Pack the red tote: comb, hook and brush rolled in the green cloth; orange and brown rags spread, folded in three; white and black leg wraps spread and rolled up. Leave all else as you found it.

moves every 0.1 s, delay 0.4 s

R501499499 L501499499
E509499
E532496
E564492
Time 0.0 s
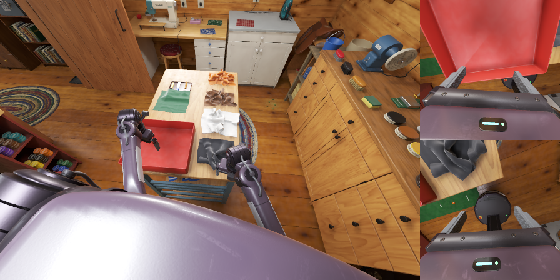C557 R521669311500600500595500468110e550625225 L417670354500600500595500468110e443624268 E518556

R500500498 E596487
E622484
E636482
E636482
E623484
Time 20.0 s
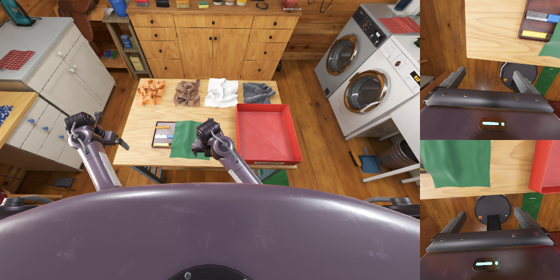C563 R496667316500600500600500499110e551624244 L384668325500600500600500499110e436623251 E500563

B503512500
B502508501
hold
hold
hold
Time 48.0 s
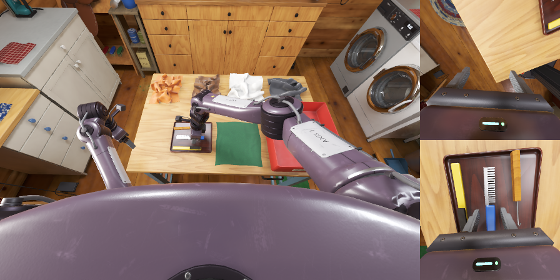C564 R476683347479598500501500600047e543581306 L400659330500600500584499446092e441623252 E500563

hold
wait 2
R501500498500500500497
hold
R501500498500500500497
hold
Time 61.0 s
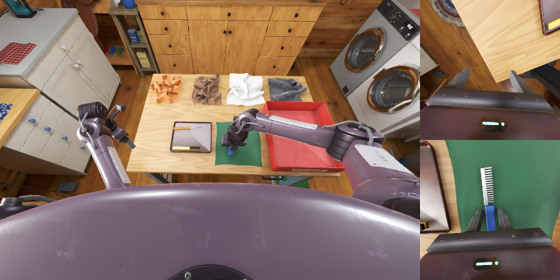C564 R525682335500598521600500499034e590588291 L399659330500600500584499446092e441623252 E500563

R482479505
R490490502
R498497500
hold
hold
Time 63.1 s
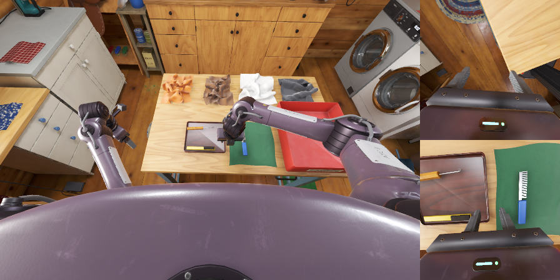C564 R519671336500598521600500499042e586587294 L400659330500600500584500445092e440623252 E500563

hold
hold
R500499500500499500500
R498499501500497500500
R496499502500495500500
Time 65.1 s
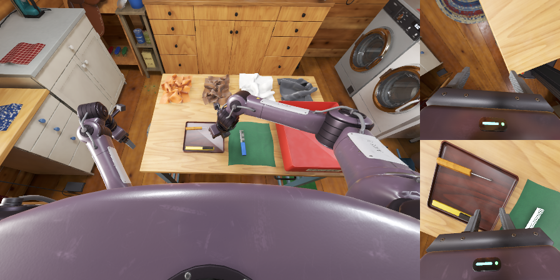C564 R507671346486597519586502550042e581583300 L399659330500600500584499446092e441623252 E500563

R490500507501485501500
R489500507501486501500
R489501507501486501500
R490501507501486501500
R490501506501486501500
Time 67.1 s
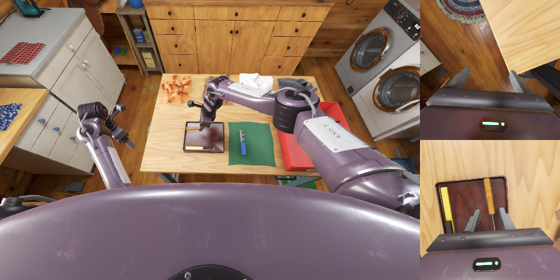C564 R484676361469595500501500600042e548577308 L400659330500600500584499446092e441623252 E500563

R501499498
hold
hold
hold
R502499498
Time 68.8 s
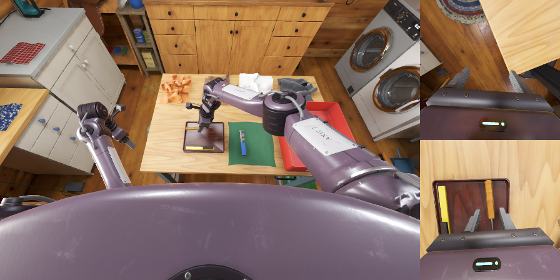C564 R483680361469595499497500600042e542578307 L400659330500600500584499446092e441623252 E500563

R500503498
hold
hold
hold
R502499497500500500497
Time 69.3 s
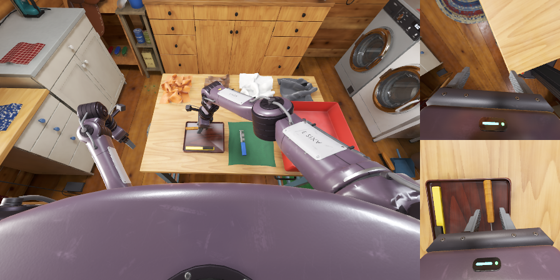C564 R482683361469595499497500600042e536580305 L400659330500600500584499446092e441623252 E500563

hold
hold
R502499497500500501497
hold
R501499497500500500497
hold
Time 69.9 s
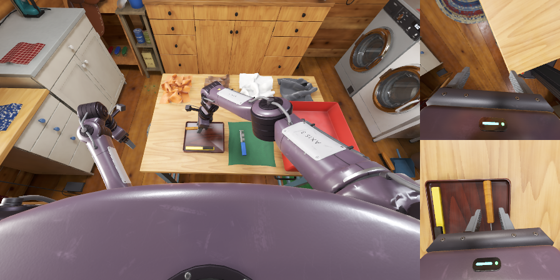C564 R482683361469595499497500600039e537580305 L400659330500600500584499446092e441623252 E500563

R501499497500500500497
hold
R502499497500500500497
hold
R502499498500500500497
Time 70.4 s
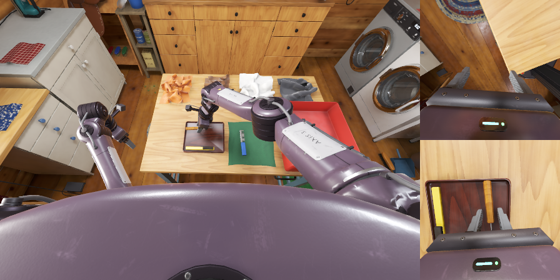C564 R481683361469595499497500600031e537580305 L400659330500600500584499446092e441623252 E500563

hold
R501499497500500500497
hold
R501499497500500500497
hold
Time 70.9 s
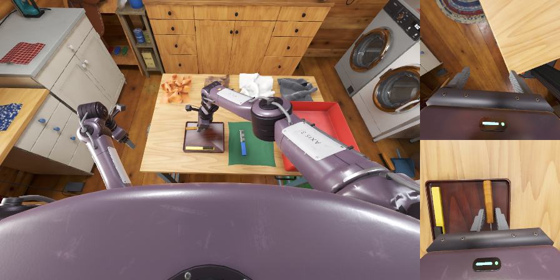C564 R482683362469595499496500600025e536580305 L400659330500600500584499446092e441623252 E500563

R502499497500500500497
hold
R502499497500500501497
hold
R502499497500500500500
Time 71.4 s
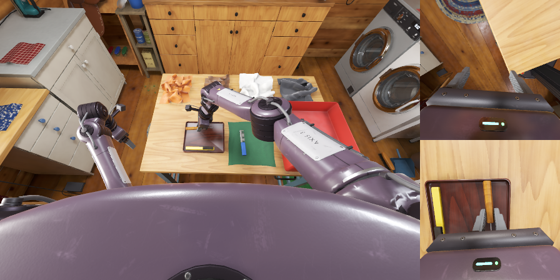C564 R481683362469595499496500600017e536580305 L400659330500600500584499446092e441623252 E500563

hold
hold
R503495497
R504489497
R505486497
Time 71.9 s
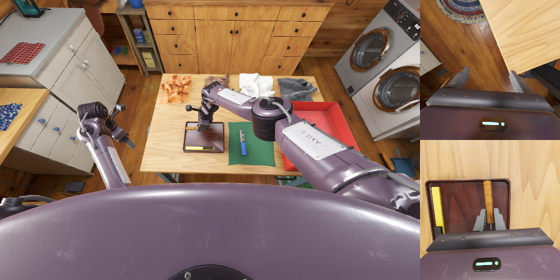C564 R482683361469595499496500600017e537580305 L400659330500600500584499446092e441623252 E500563

R505487497
R505491497500501500500
R505495497500503500500
R507496496500505500500
R509495496500506500500
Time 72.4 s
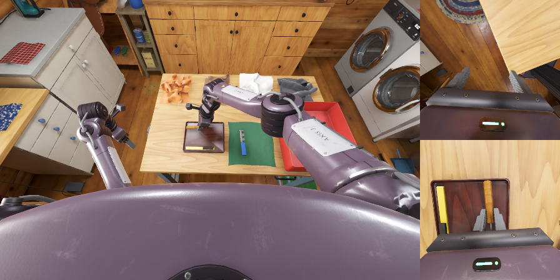C564 R483679361469595499496500600017e544578307 L400659330500600500584499446092e441623252 E500563

R511494496500508501500
R513495495500509501500
R516495494500511500500
R517494494500512500500e524499498
R519494494500513500500
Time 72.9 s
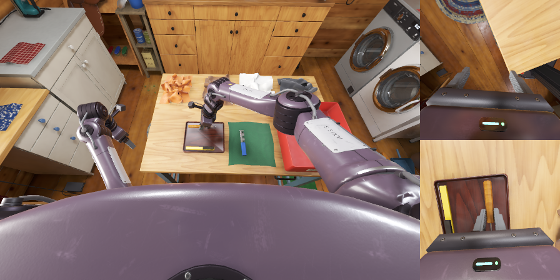C564 R487676360469595502507500600017e554578308 L400659330501600500584499446092e441623252 E500563

R520495494500514500500
R521496493500514500500
R521495494500514500500
R521496493500515500500
R521497493500515500500
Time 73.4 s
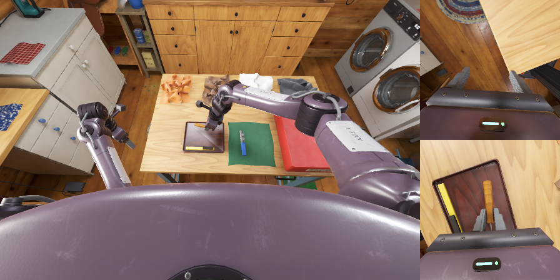C564 R496674357471595509530500595017e569579306 L399660330501600500584499446092e441623252 E500563

R521498494500514500500
R521498494500514501500
R521499493500514500500
R521498493500514500500
R521499493499514500500
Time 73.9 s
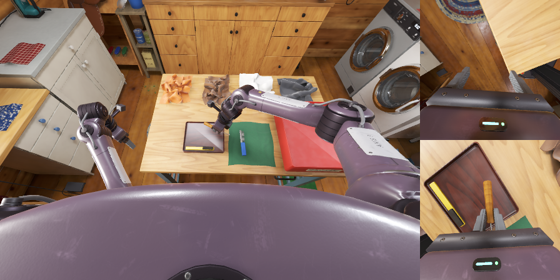C564 R508672354475595518558500582017e582580301 L399660330500600500584499446092e441623252 E500563

R521499494500514500500e513499492
R521499494500514500500e513498492
R521500493500515500500e513500491
R521501493500515500500
R521501494500514500500 L500499499
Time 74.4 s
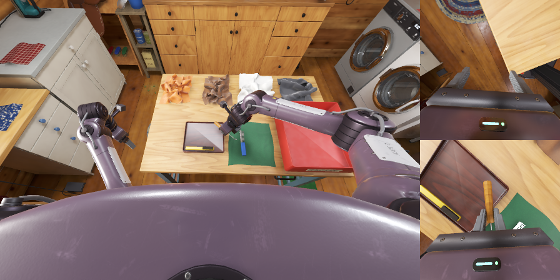C564 R519672351480595523576500565017e592581295 L399660330500600500584499446092e441623252 E500563

R521501494500514500500
R521502493500514500500
R521502494500514500500
R521503494500514500500
R519503494500514500500
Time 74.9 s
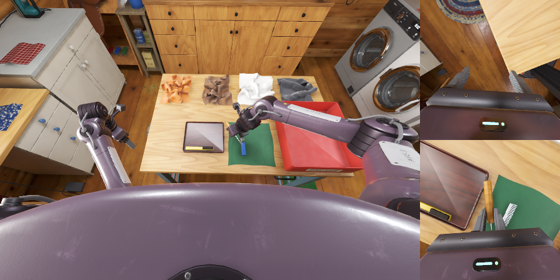C564 R530672348487595528591500541017e599581289 L399659330500600500584499446092e441623252 E500563

R518505494500513500500
R516505495500511500500
R514505496500510499500
R510505497500509499500
R508505498500507500500
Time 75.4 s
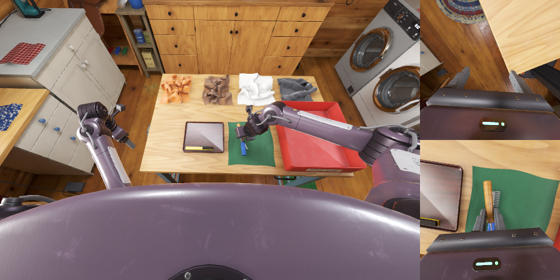C563 R541674345495595530599501516017e604582283 L399659330500600500584499446092e441623253 E500563

R506504498500505500500
R504504498501503500500e499499502
R501505499
R501507499
R500508499
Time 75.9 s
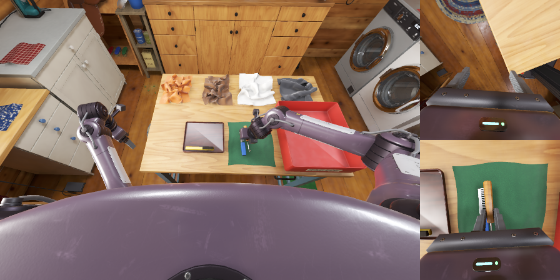C564 R547678344500595530600500501017e605583281 L399659330500600500584499446092e441623253 E500563

R499507499
R500504499500500500500
hold
hold
R499499500
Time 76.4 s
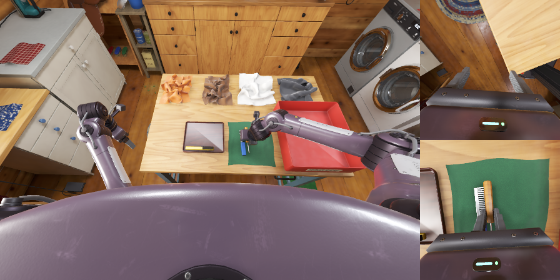C563 R547681344500595531600500500017e605584281 L399659330500600500584499446092e441623253 E500563

hold
hold
R499498499
R499498500
hold
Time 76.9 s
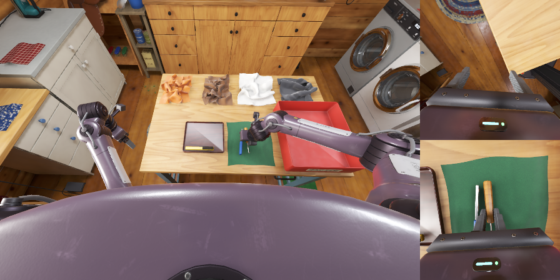C564 R547682343500595531600500499017e604584281 L399659330500600500584499446092e441623252 E500563

hold
hold
R499499499500500500509
hold
hold
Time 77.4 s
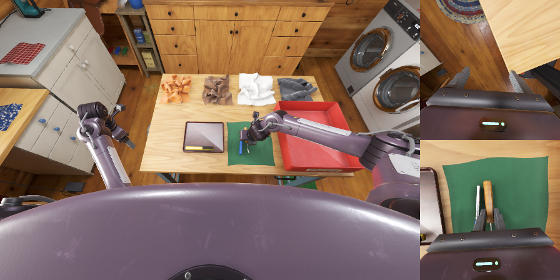C564 R547682344500595531600500499017e604584281 L399659330500600500584499446092e441623253 E500563

hold
R500497498
R500491497
R500487496500500500504
R499486496
R499488496
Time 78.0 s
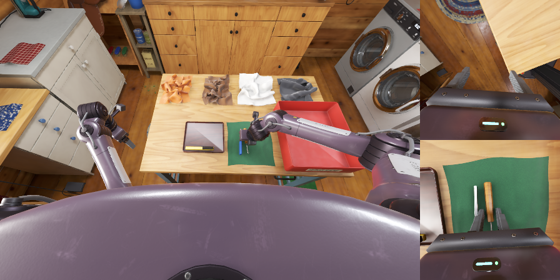C564 R546681344500595531600500499026e604584282 L399659330500600500584499446092e441623253 E500563

hold
hold
hold
hold
R500499499
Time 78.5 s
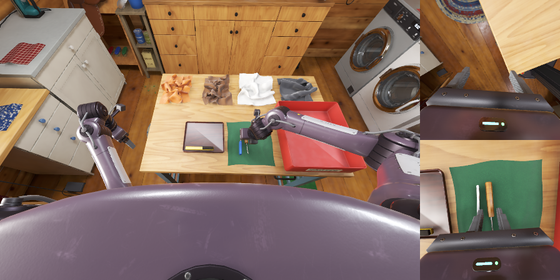C563 R546675342500595531600500499030e606582281 L399659330500600500584499446092e441623253 E500563

hold
hold
R501500500
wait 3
R499498498500499500500
R497497498500498500500
R495495498500496500500
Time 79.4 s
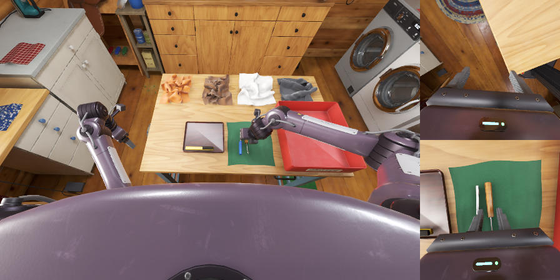C564 R547676343500595531600500499030e606582281 L399659330500600500584499446092e441623253 E500563

R493494497500494500500
R492494497500492499500
R490495497499491499500
R487495496499489500500
R486495495500488500500
R484495495500487499500
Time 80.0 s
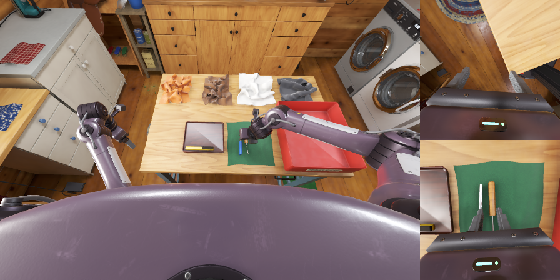C563 R544674342498595531600499509030e606581281 L399659330500600500584499446092e441623253 E500563

R483496495499486499500
R482496496499486499500e492498510
R482497496499487499500e492498510
R482498495499486499500e491499510
R483498495499486500500
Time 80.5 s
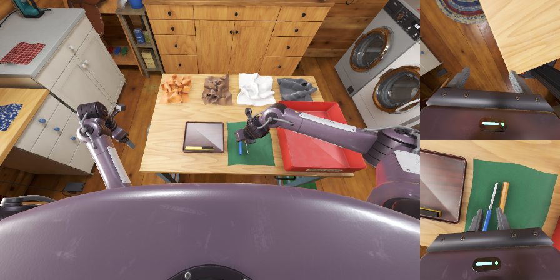C563 R536671340493596528596499529030e604581284 L399659330500600500584499446092e441623253 E500563

R483498495500486500500
R482499495500486499503
R482499495499486499500
R483499496499486499500
R483500495499487499500
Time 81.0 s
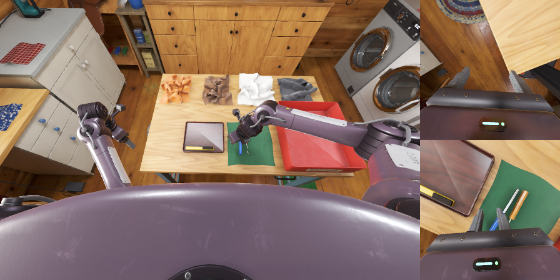C564 R527671338487596524584498553030e600581288 L399659330500600500584499446092e441623252 E500563

R483500495499487500500
R483500495499486500500
R483500496500486499500
R483501495500486499500
R483502495499486499500
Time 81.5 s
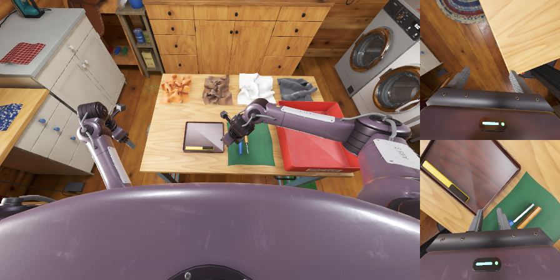C564 R517671336483597518567498574033e594581293 L399659330500600500584499446092e441623252 E500563

R483502495499486500500
R483502496499486500500e484497510
R484503496500486499500
R484503496500487499500
R485504496499487500500
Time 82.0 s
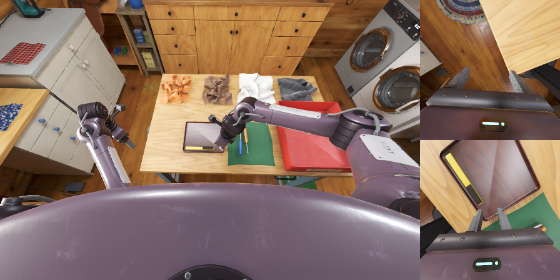C564 R507672334480597512545498589033e586582298 L399659330500600500584499446092e441623252 E500563

R486504497499488500500
R488505497500489499500
R490504497500490499500
R492504498500492500500
R495504498500494500500
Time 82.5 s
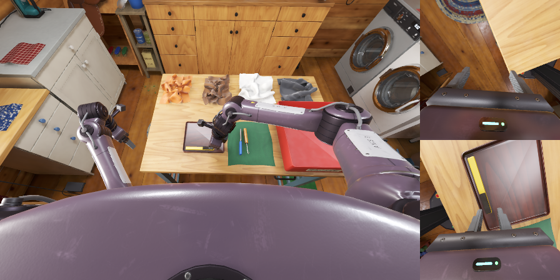C564 R498674332479598505520500598033e578582302 L399660330500600500584499446092e441623252 E500563

R497503498500496500500
R498502498500497500500
R499501499500498500500
R500500499
hold
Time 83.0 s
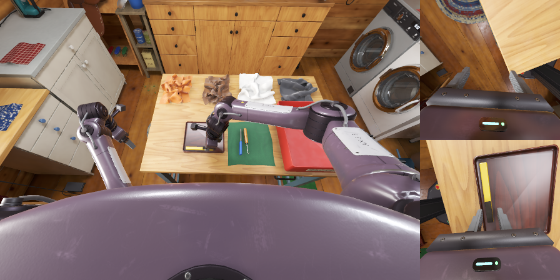C564 R494677331479598501505500600033e572582304 L399660330500600500584499446092e441623252 E500563

hold
hold
hold
R502499499
hold
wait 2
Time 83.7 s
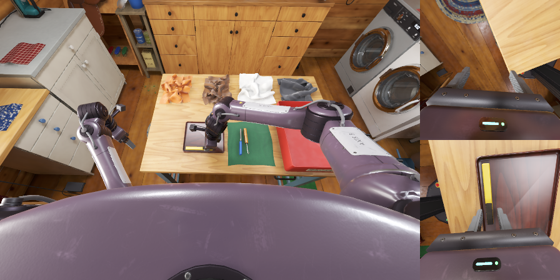C564 R493677331479598501502500600033e571582304 L399660330500600500584499446092e441623252 E500563

R498503500500500500504
R496506502500500500507
R495506502
R495505502
R497505501
R500505500
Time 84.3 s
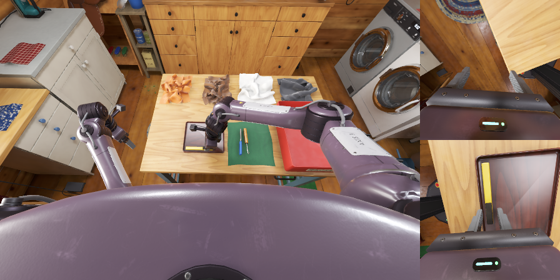C564 R492678332479598500502500600033e570583304 L399660330500600500584499446092e441623252 E500563

hold
hold
R501499501
R501499504
R500499506
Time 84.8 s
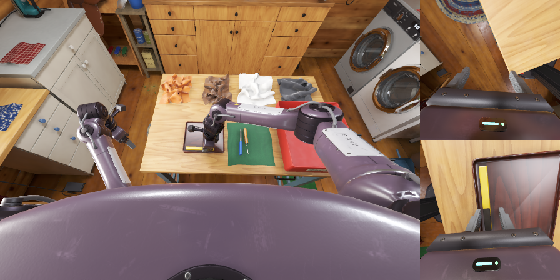C564 R491682333479598500502500600040e568584304 L399660330500600500584499446092e441623252 E500563

R501499505
R501499503
R501499500
R501500497
R501501495
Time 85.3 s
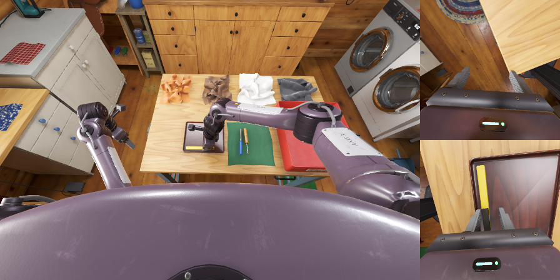C564 R491682335479598500502500600040e566584304 L399660330500600500584499446092e441623252 E500563

R501502496
R501502498
R501503499
R501503499
hold
